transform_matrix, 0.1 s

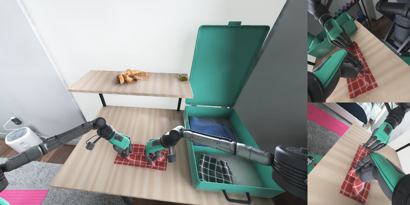R 378 47 75, -11 0 -99, 6 100 -1, 0, tips 16 44 122, 19 57 125, 3 56 124, -12 51 122, -28 53 110. L 385 201 73, -11 0 -99, 3 100 0, 0, tips 15 -50 120, 23 -53 125, 4 -51 123, -13 -50 121, -28 -52 109. Base. Head 6 37. Camera 98 9 676, 77 8 -63, 11 -99 0
right matrix: -0.993 0.062 -0.105 0.378 0.063 0.998 -0.004 0.047 0.105 -0.010 -0.994 0.075; gripper: 0.000; thumb: 0.016 0.044 0.122; index: 0.019 0.057 0.125; middle: 0.003 0.056 0.124; ring: -0.012 0.051 0.122; little: -0.028 0.053 0.110
left matrix: -0.993 0.034 -0.114 0.385 0.034 0.999 0.001 0.201 0.114 -0.002 -0.993 0.073; gripper: 0.000; thumb: 0.015 -0.050 0.120; index: 0.023 -0.053 0.125; middle: 0.004 -0.051 0.123; ring: -0.013 -0.050 0.121; little: -0.028 -0.052 0.109
base: 0.000 0.000 0.000
head: 0.107 0.653

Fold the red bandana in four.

right matrix: -0.992 0.065 -0.111 0.381 0.065 0.998 -0.004 0.047 0.111 -0.011 -0.994 0.078; thumb: 0.018 0.064 0.112; index: 0.020 0.041 0.119; middle: 0.004 0.050 0.121; ring: -0.012 0.052 0.122; little: -0.028 0.054 0.110
left matrix: -0.993 0.034 -0.115 0.388 0.034 0.999 0.003 0.201 0.115 -0.001 -0.993 0.076; thumb: 0.018 -0.066 0.112; index: 0.020 -0.040 0.119; middle: 0.005 -0.047 0.122
head: 0.108 0.655
